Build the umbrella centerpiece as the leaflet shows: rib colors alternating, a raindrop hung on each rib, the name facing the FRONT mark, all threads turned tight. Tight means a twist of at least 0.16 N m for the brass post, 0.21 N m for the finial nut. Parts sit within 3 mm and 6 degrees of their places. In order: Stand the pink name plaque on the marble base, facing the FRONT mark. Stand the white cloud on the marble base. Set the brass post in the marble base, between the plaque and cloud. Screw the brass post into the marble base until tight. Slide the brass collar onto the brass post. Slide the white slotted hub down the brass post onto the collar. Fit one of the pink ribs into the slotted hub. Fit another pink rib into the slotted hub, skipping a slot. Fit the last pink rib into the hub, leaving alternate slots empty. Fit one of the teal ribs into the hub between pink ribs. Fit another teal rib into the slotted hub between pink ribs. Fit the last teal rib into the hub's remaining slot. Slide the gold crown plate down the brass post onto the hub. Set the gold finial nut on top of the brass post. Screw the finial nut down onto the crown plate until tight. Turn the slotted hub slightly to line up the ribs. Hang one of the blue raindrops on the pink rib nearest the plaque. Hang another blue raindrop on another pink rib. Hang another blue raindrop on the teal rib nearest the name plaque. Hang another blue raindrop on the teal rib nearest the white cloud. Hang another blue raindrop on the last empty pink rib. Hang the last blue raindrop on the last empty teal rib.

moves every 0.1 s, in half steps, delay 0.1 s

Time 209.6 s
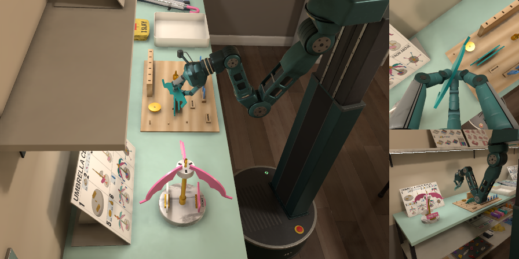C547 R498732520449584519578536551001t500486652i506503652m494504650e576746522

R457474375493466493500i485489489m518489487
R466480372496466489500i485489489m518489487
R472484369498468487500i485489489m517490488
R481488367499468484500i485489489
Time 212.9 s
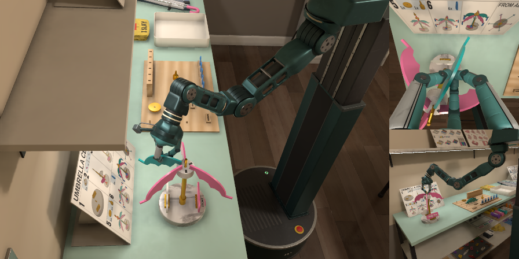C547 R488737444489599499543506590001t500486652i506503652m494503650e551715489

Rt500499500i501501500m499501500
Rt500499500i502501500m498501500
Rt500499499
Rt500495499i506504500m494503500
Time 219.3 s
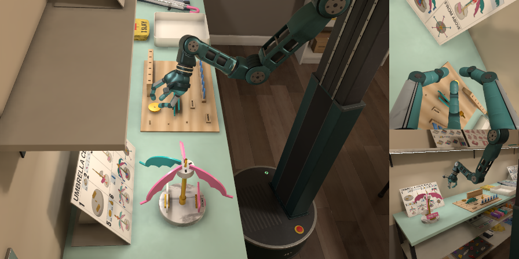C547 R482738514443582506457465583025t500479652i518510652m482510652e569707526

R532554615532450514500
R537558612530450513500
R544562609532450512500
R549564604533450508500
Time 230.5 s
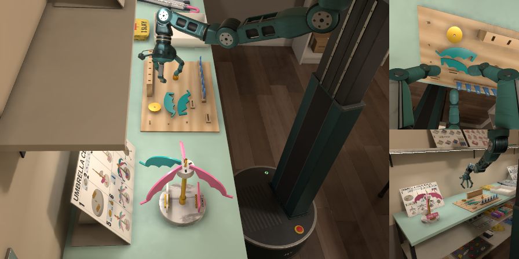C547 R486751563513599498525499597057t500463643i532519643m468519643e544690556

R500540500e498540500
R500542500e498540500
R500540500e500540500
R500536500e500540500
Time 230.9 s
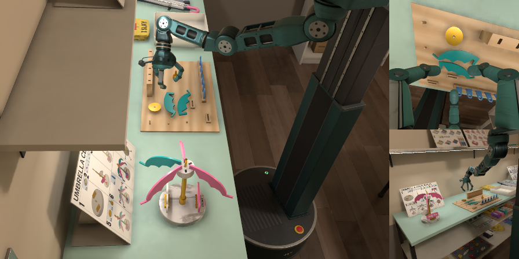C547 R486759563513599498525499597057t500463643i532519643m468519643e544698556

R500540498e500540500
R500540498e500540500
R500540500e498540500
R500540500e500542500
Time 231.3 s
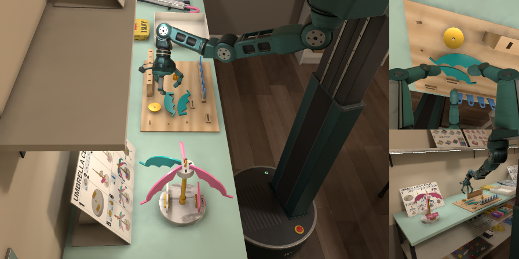C547 R486767563513599498525499597057t500463643i532519643m468519643e544706556

R500540500e500540500
R500538500e500540500
R500538500e500540500
R500538500e500540500
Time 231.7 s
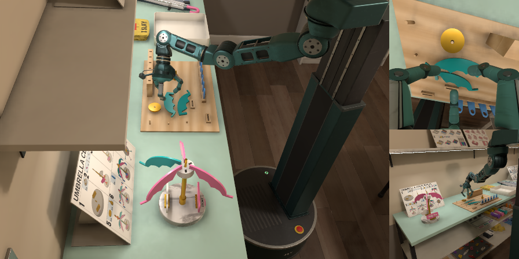C547 R486775563513599498525499597057t500463643i532519643m468519643e544714556

R500534500e500540500
R500524500e500536500
Re500522500
hold
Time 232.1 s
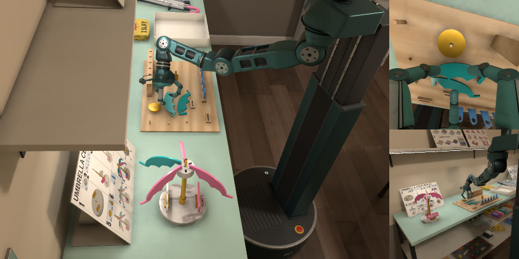C547 R486781563513599498525499597057t500463643i532519643m468519643e544722556

hold
hold
hold
R498502498
R498504498500500498500
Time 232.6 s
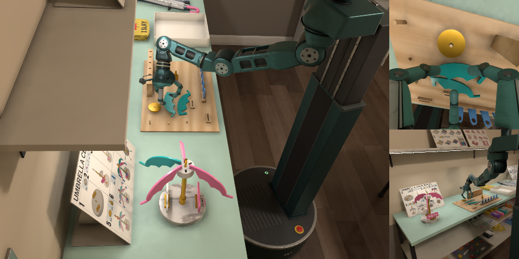C547 R486781563513599498525499597057t500463643i532519643m468519643e544723556

hold
R500502500
R502512500
R504524499
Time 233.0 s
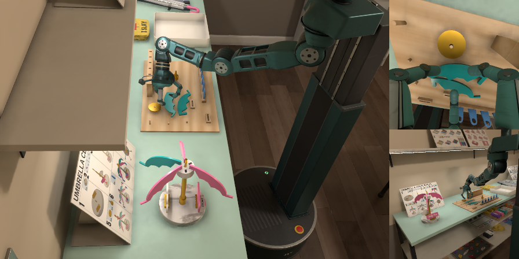C547 R486782563514599498525499597057t500463643i532519643m468519643e544722556

R506534499
R506538499
R504534501
R502526500
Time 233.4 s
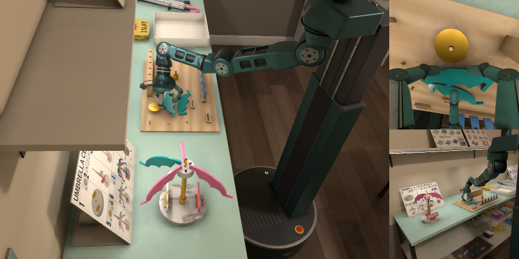C547 R487789563514599498525499597057t500463643i532519643m468519643e544723556

R502516500
R502510500
hold
hold
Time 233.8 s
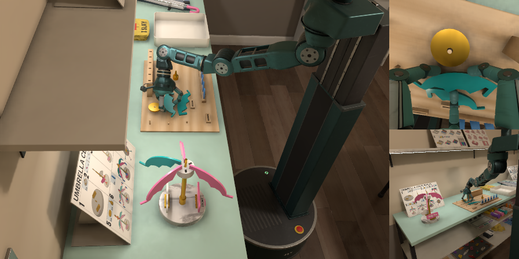C547 R487791563513599498525499597057t500463643i532518642m468519643e544723556

R502506498t500502497i498499496m502499496
R502508498t500506493i496498494m504497493
R502508498
R500504500t500502497i496497497m501500500
R500504500t500499504i498499501m503498501
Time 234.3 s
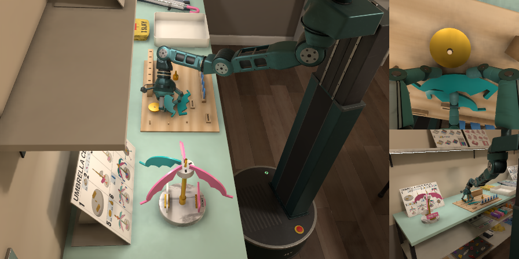C547 R488793563514599498525498597051t500467638i529517637m470518638e544723556

Rt500501503i496498500m507496499
Ri498499501
Rt500503499i497498498m507496496
hold
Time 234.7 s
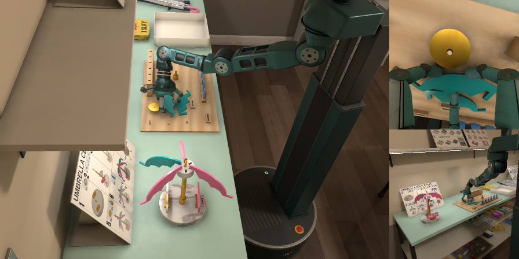C547 R487792563513599498525499597049t500466641i527516638m470517639e544722556

hold
R502504500
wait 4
R502498500
R502490500
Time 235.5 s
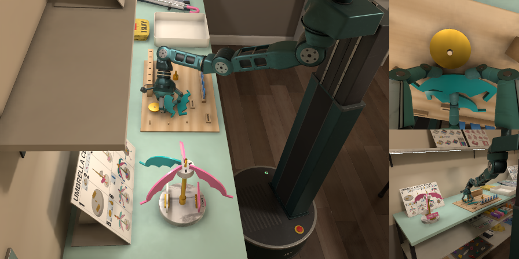C547 R487793563513599498525499597049t500467640i527516637m471517638e544722556

R500482500t500503499m505496498
R500478500
R500478498
R500478500m505496498
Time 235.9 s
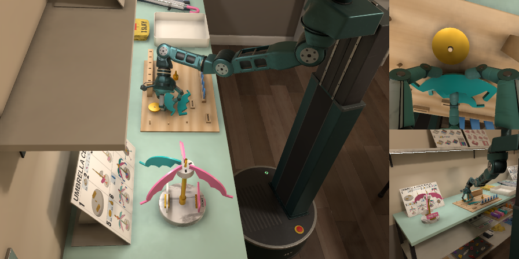C547 R488789563514599498525499597049t500467640i527515637m471517638e545724556

R500468500m505496498
R500458500i498499499m505496498
R500458500m505495498
R500466500m505495497
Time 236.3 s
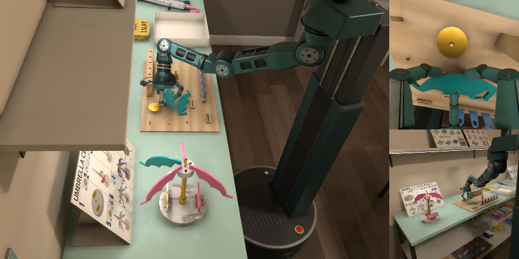C547 R487782563513599498525499597049t500467640i527515637m471517638e545725555

R500480500m505495497
R500492500m505495497
Rm505495497
Rt500504498m505495498
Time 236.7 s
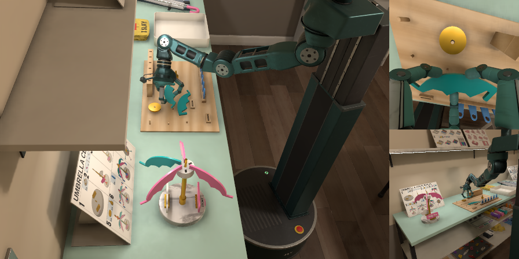C547 R487779563514599498525499597049t500467640i527515637m471517638e545725555

Rm505495498
Rm505495498
R498500500503500505500m505495498
R494502501508500514500t500503499m505495498
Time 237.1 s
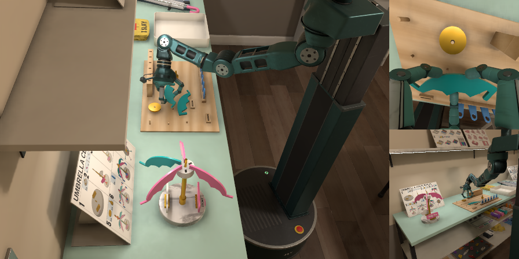C547 R487779563513599498525499597048t500467639i527515637m470517638e545724555

R496502501514498527500m505495498
R500496500518494538500m505495498
R506492499521492544500m505495498
R506488501528482550500m505495498
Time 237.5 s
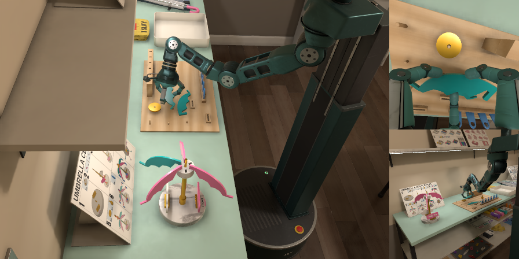C547 R486779563493599508523494597049t500467639i527515637m470517638e552735552

R503484505539470556500m505495498
R499478508551456558500i499500500m505495498
R494474511558450553500i499500500m505495498
R489474514561444543500i499500500m505495498
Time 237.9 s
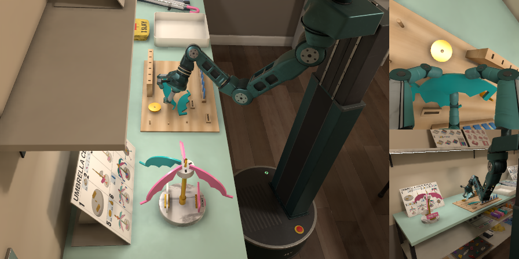C547 R485775565452583528506472596049t500467639i527516637m470517638e567751545

R487474518565442536500m505495498
R486474520568442530500m505495498
R486474520571442525500m505495498
R484476520572442517500m505495498
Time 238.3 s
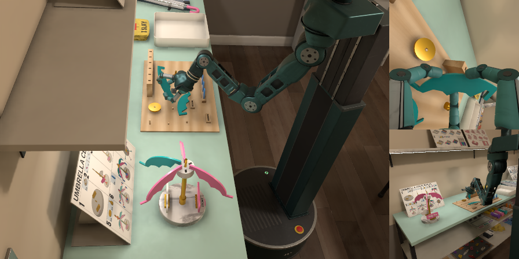C547 R482768569421552533484431571049t500467640i527516637m470517638e577758541

R484476522573442511500m505495498
R484476522574442505500m505495498
R484478522575442499500m505495498
R484478522574442495500m505495498
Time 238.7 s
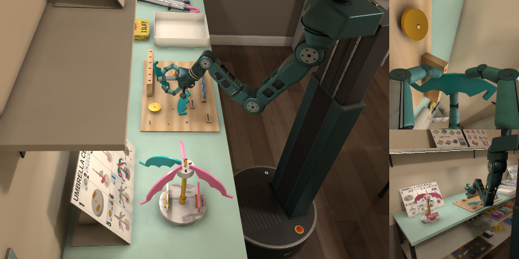C547 R478763573407532519471406517049t500467640i527516637m470517638e580759541

R484478524575444491500m505495498
R484480522575444487500i498500499m505495497
R484480522574444483500i498500499m505495497
R486480520573446478500m505495498
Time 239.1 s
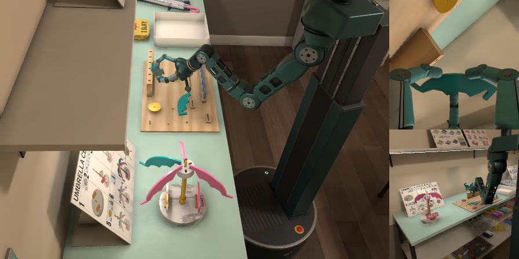C547 R475759577406535498470416455049t500467640i527516637m471517638e576757545

R484482520573446476500i498500499m504495498
R485484518572446472500i498500499m504495498
R485484518571448468500i498500500m505495498
R485484518570450462500i498500500m505495498
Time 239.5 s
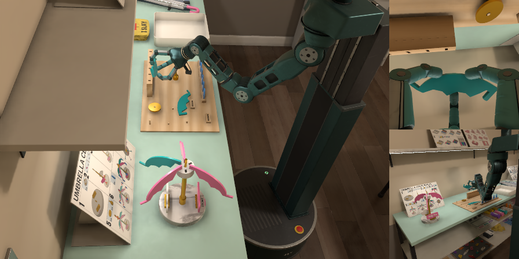C547 R472756581418555486485455412049t500467640i527516637m470517638e569751548

R483484517568450459500i498500500m505495498
R483486515565450455500i498500499m505495498
R483488515562450450500i498500499m504495498
R483488515558450445500i498500499m505495498
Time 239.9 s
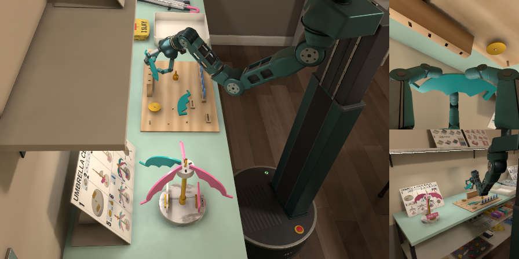C547 R469754585443582494513501401049t500467639i527515637m470517638e558743550

R481488515555452441500i498500499m505495498
R481492513541458440500i498500499m505495498
R482496509524468443500i498500499m505495498
R486500508511478447500i498500500m505495498
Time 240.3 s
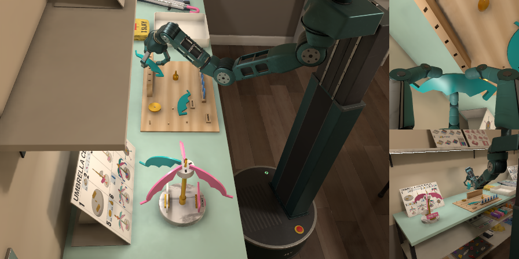C547 R467752588481598511549519415049t500467639i527515637m470517638e545729549

R495500503504486456500i498500500m505495498
R504500501498494467500i498500500m505495498
R509500497497498483500i498500499m505495498
Ri498500499m505495498
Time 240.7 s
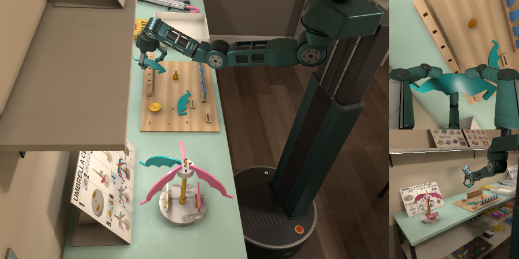C547 R467752589508599513559505420049t500467639i527515638m470517638e535710549

Ri498500499m505495498
Ri499500499m505495498
Ri498500499m505495498
Ri498500499m505495498
R500500500i498500499m505495498
Ri498500499m505495498
